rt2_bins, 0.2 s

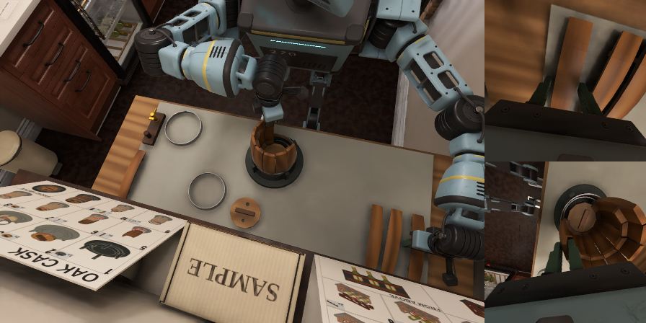R 400 -32 218, -2 -3 -100, 88 48 -3, 13. L 632 479 37, 0 1 -100, -2 -100 -1, 51. Base. Camera 790 72 929, -31 -19 -93, -27 96 -11

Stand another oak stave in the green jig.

0 129 128 125 128 128 132 255 128 128 128 128 128 128 137 128 128 128
